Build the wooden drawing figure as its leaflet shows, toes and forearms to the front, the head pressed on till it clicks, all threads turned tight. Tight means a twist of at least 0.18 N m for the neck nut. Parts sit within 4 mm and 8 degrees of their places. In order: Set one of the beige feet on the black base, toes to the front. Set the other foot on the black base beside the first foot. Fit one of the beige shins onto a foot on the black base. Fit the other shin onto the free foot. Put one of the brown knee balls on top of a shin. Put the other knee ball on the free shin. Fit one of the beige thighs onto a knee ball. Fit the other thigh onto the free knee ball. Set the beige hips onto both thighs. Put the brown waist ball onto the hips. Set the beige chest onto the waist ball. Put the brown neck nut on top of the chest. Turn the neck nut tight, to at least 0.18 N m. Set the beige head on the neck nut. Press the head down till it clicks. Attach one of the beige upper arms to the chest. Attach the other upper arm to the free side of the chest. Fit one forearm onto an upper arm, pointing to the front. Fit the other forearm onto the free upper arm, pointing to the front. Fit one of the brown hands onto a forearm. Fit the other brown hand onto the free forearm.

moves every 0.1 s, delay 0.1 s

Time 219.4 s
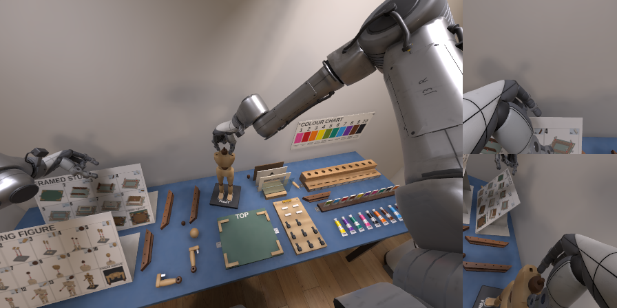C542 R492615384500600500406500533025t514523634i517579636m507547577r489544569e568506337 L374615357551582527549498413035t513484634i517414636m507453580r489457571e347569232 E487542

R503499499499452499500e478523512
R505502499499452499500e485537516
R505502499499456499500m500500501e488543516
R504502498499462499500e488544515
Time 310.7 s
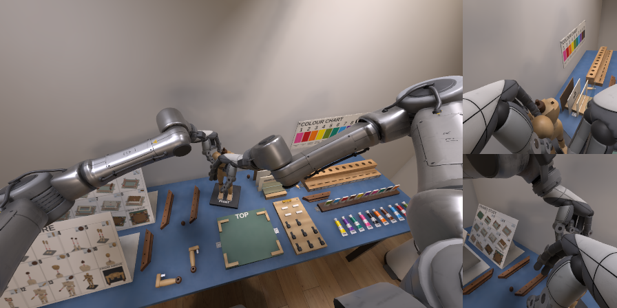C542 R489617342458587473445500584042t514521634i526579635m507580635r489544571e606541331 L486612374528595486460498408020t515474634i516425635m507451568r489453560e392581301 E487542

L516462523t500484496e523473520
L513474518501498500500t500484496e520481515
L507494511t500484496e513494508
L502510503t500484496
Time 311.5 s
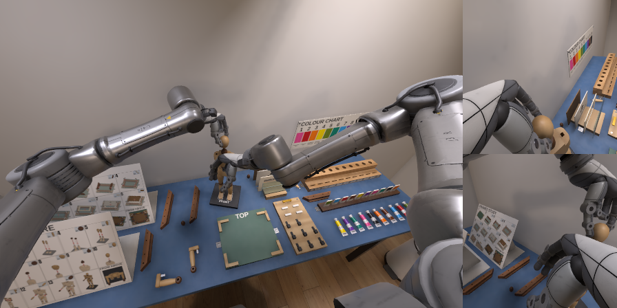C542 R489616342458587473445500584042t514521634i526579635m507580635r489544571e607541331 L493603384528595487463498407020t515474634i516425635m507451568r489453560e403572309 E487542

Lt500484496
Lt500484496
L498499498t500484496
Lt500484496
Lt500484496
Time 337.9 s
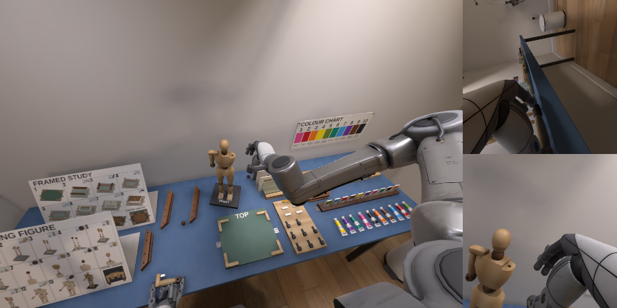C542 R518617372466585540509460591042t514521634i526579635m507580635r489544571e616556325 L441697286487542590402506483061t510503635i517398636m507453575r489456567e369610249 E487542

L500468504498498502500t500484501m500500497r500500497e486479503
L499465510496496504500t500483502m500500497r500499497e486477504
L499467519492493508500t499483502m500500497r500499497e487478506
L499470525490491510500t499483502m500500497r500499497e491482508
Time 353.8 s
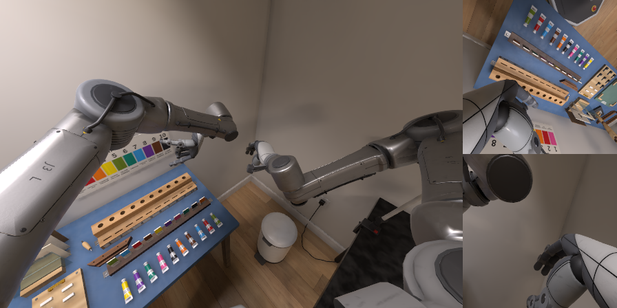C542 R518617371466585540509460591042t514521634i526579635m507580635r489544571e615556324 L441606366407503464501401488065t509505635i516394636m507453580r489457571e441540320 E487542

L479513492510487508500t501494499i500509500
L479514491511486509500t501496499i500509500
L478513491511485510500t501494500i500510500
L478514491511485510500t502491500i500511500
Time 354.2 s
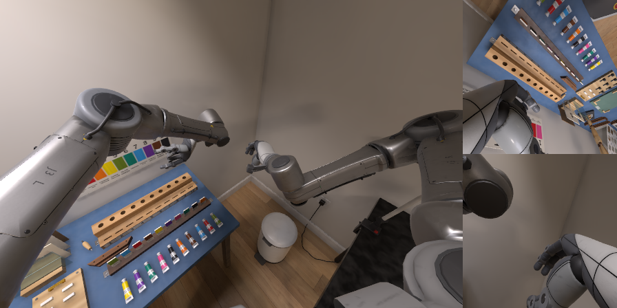C542 R518616371466585540509460591042t514521634i526579635m507580635r489544571e616556324 L433611362416498446518404476050t511496634i516407635m507453580r489457571e438545320 E487542

L477513491511486509500t502489500i500511500
L477513491511486509500t502489500i500511500
L477513491511486509500t502489500i500511500e497513500
L477514491511486509500t501491500i500505500
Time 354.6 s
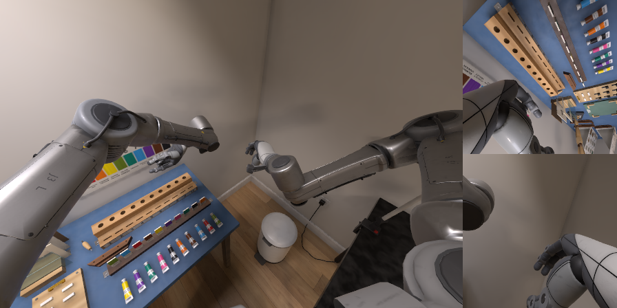C542 R518616371466585540509460591042t514521634i526579635m507580635r489544571e616556324 L426616359427497431534411468032t513484634i516419636m507453580r489457571e435549320 E487542

L477513491511486509500t501492500i500505500
L477512490511485509500t501493500
L477512490511486509500t499500500i500506499
L477512490511486509500t500502500i500502500
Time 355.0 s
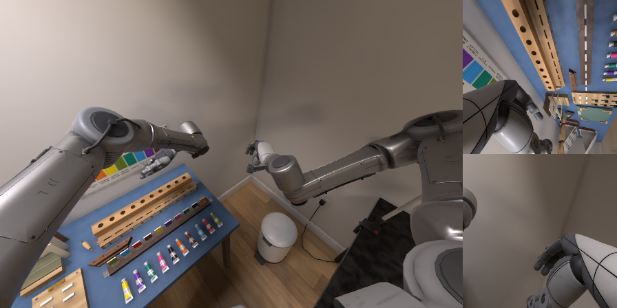C542 R518616371466585540509460591042t514521634i526579635m507580635r489544571e616556324 L416623355446501416554424464019t514475634i516426635m507453580r489457571e430554319 E487542

L476512490511486510500t500499500
L476512490511485510500i500502500
L477512490511486509500t501490499i501509498m500500498r500500498
L477512490511486509500t500498500i499499500m499500500r500500501
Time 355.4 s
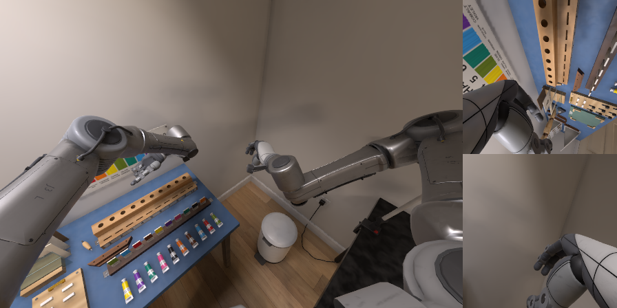C542 R518616371466585540509460591042t514521634i526579635m507580635r489544571e616556324 L408628351463508407571438466015t515473634i517430635m507453580r489457571e425558318 E487542

L477512489511486509500i499496500m500500501r500500501
L477512489511486509500i499495501r500500501e492509497
L477512489511486510500t500501500
L477511490512486510500
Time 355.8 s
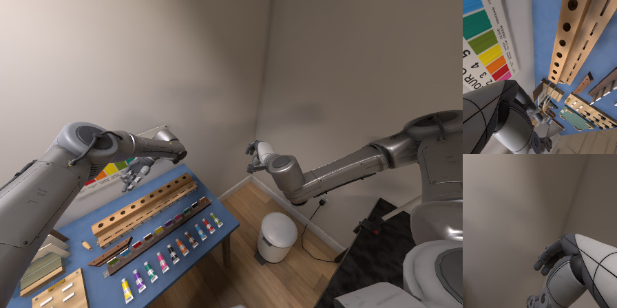C542 R518616371466585540509460591042t514521634i526579635m507580635r489544571e616556324 L400633348479518404583451473017t515473634i516427635m507453581r489457571e420560317 E487542

L477511489512485509500
L477511488511485509500
L477512488511486509500
L477511488511486510500
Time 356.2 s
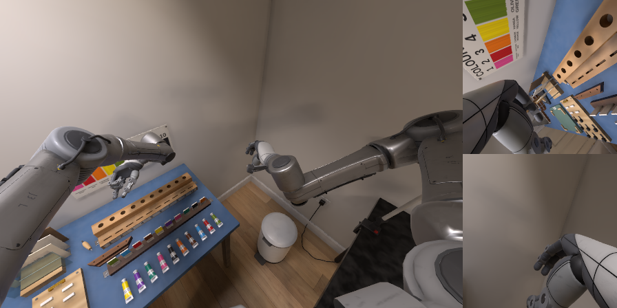C542 R518616371466585540509460591042t514521634i526579635m507580635r489544571e616556324 L391640344498533406594468487017t515472634i516427636m507453581r489457571e412562315 E487542

L477511488511486510500
L478511488511486509500
L478511488511486509500
L478511488511485509500e489502494
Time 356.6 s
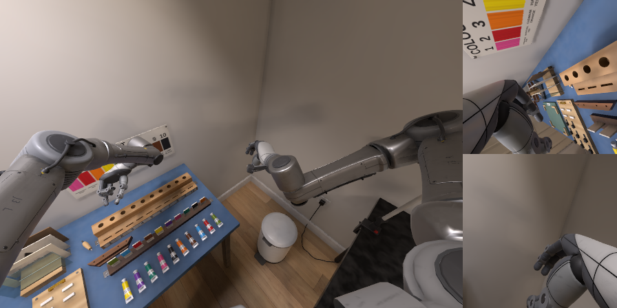C542 R518616371466585540509460591042t514521634i526579635m507580635r489544571e616556324 L384645341509546412598481500017t515472634i516427636m507453581r489457571e407562313 E487542

L478511487511485510500e488502494
L478511488511486510500
L479511488511486509500
L479511487511486509500
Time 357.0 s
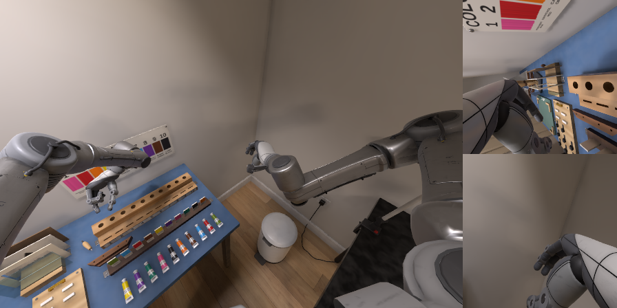C542 R518616371466585540509460591042t514521634i526579635m507580635r489544571e616556324 L375650337519561423598493519017t515472634i516427636m507453581r489457571e400561310 E487542

L479511487512486509500
L479512487512486510500
L479511487511485510500
L480511487511485509500
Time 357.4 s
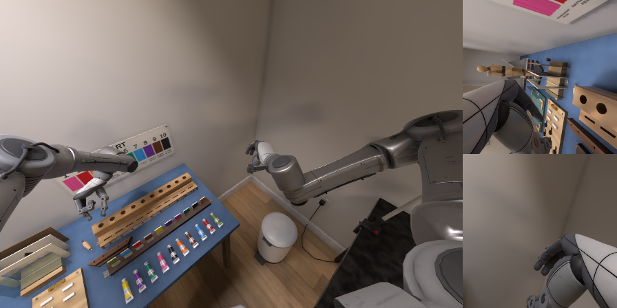C542 R518616371466585540509460591042t514521634i526579635m507580635r489544571e616556324 L366657332525577441591502541017t515472634i516427636m507453581r489457571e390560305 E487542

L480511488511485509500e482504487
L480511487511486509500e481503486
L480512487511486510500
L480512487511486510500
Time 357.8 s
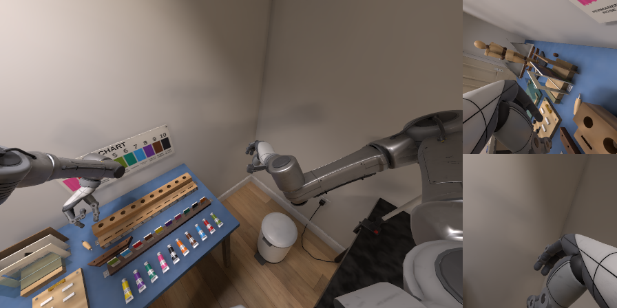C542 R518616371466585540509460591042t514521634i526579635m507580635r489544571e616556324 L357663328524588459580505559017t515472634i516427636m507453581r489457571e382559299 E487542

L481512487511485509500
L481512487511485509500
L481512488511485510500
L481512488511486510500
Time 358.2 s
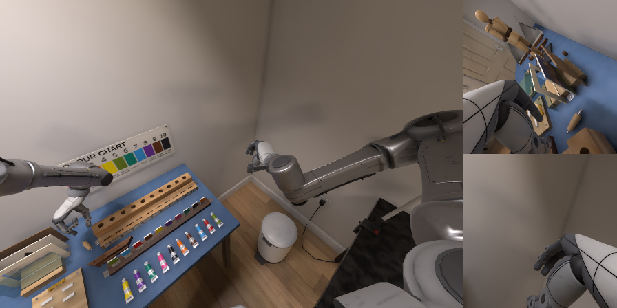C542 R518616371466585540509460591042t514521634i526579635m507580635r489544571e616556324 L349668325519596478565505576017t515472634i516427636m507453581r489457571e376559294 E487542

L482513488511486509500
L485518489510488508500
L488523490508491506500
L495527493504495504500e506523501
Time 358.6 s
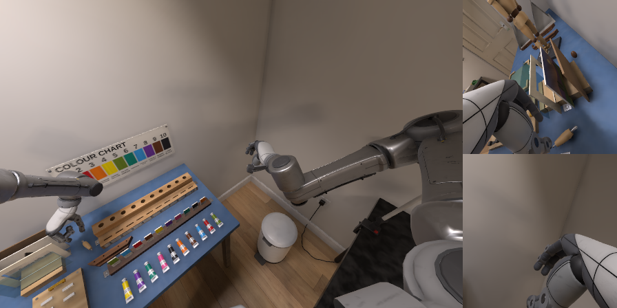C542 R518616371466585540509460591042t514521634i526579635m507580635r489544571e616556324 L343675322511599492552501585017t515472634i516427636m507453581r489457571e372559290 E487542

L500525497e511525505
L502516499e510519505
hold
L501499499501500500500
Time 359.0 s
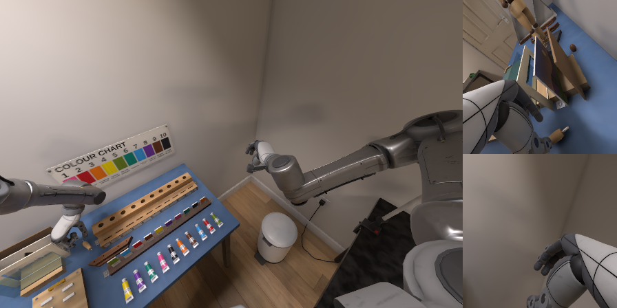C542 R518616371466585540509460591042t514521634i526579635m507580635r489544571e616556324 L342684321509599495549500587017t515472634i516427636m507453581r489457571e374567290 E487542

hold
hold
hold
hold
L501498500
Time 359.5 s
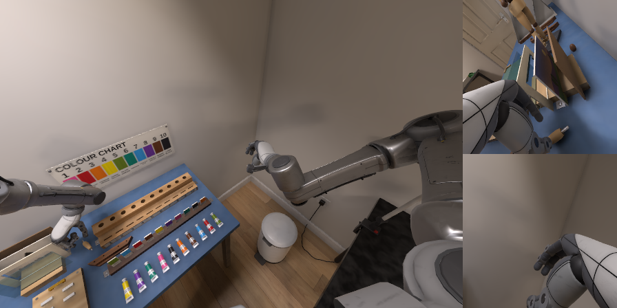C542 R518616371467585540509460591042t514521634i526579635m507580635r489544571e616556324 L342684321509599495549500587017t515472634i516427636m507453581r489457571e374567290 E487542

L502498500
hold
hold
hold
L500508498t500499500i500502500
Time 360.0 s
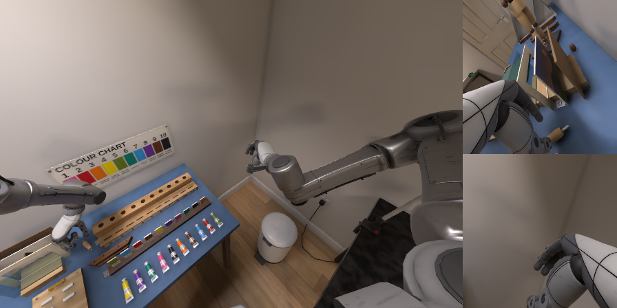C542 R518616371466585540509460591042t514521634i526579635m507580635r489544571e616556324 L342683321509599495549500587017t515472634i516427636m507453581r489457571e374567291 E487542

L500517497t500495499i501507498m500500498r500500499
L501521496t500499500i500502500m499500500r500499500
L501518497i500498500r500500501
L502517498m500500501r500500501
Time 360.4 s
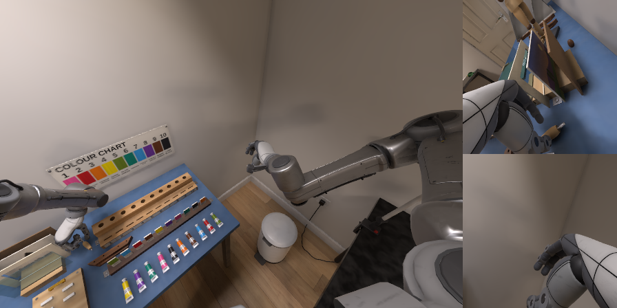C542 R518616371467585540509460591042t514521634i526579635m507580635r489544571e616556324 L342689321509599495549500587012t515470633i517431635m507453579r489456571e376573291 E487542

L502515498
L502509498
hold
Lt500499500
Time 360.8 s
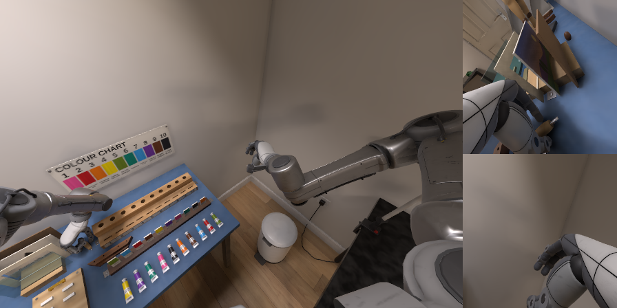C542 R518616371466585540509460591042t514521634i526579635m507580635r489544571e616556324 L343695320509599495549500587015t515471634i517427635m507453580r489456572e379580291 E487542

Lt500495499i500504499m500500499r500500498
Lt501491498i501508498m500500496r500500497
Lt501486497i502513497r500500497
Lt501487497i502512497m500500496r500500497
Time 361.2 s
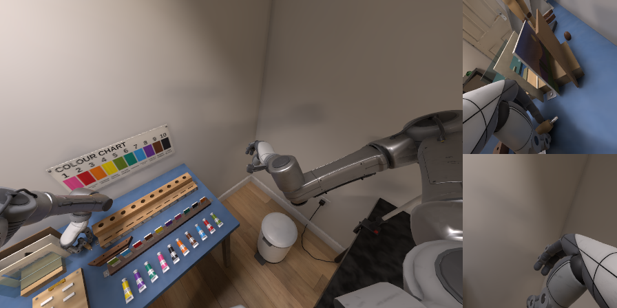C542 R518616371467585540509460591042t514521634i526579635m507580635r489544571e616556324 L343695320509599495549500587006t516465633i517433634m507453578r489456569e379580291 E487542

Lt500489497i501511497m500500497r500500497
L501497498t500489497i501511497m500500497r500500497
L500488499t500488497i501511497m500500497r500500497
L500477499t501487496i502512496m500500497r500499497
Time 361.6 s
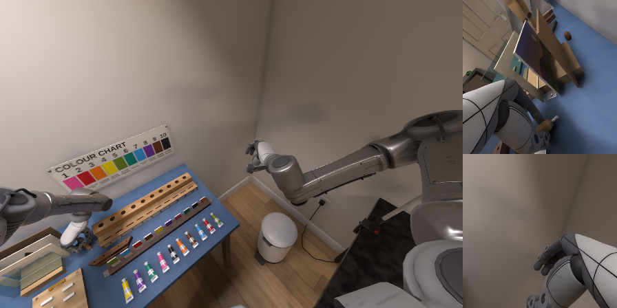C542 R518616371466585540509460591042t514521634i526579635m507580635r489544571e616556324 L343695320509599495549500587003t516463633i517435634m507453574r489456566e379579291 E487542

L500471499t501487496m500500497r500499497e492473503
L501473498t501487496i502513496m500500497r500499497
L501483499t501487496m500500497
L501493499t501487496m500499498r500499498
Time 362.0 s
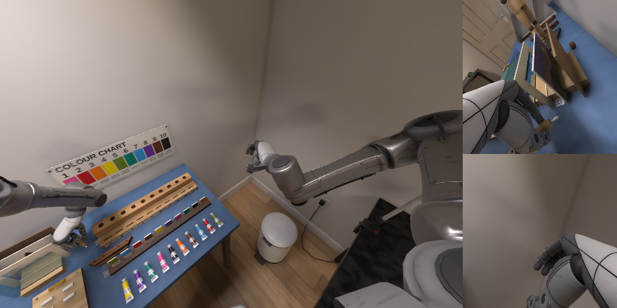C542 R518616371466585540509460591042t514521634i526579635m507580635r489544571e616556324 L343684320509600496549500587003t516463633i517435634m507453569r489455562e374567290 E487542

Lt501486496i502514496m500499498
Lt501486496r500498499
L501498499t501485495i502514495
L504491498501503497500t501485495i502515495
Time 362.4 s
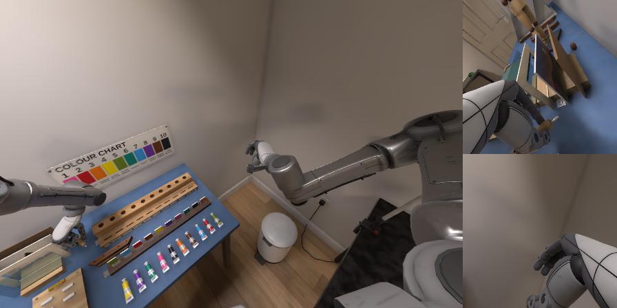C542 R518616371467585540509460591042t514521634i526579635m507580635r489544571e617556324 L343684320509599495549500587003t516463633i517435635m507452568r489453560e374567290 E487542

L507482498503507494500t501485495
L511472498505510491500t501484495
L514467498506512489500t501484495
L515464499506513487500t501485495
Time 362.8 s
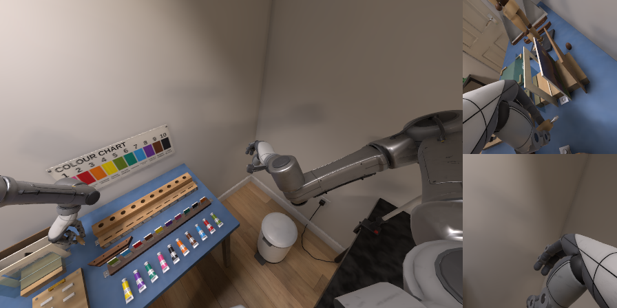C542 R518616371466585540509460591042t514521634i526579635m507580635r489544571e617556324 L346676320517598499558491581003t516463634i517435635m507452567r489453560e369558287 E487542

L515464499506514487500t501485495e484465479
L514464499506514487500t501485495e486468479
L515464499506514487500t501485495e487472478
L515464499506514486500t501485495e488476477
